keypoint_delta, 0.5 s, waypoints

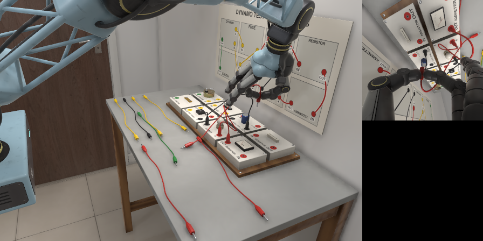R 249 327 806, -6 94 35, -100 -7 2, 4, tips 0 -15 159, 30 95 176, 0 12 161, -30 95 177. Camera 503, 0 46 89, 100 0 0

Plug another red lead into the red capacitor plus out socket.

R503553542533499490545500505t500510493i500499500m500484490r500499500
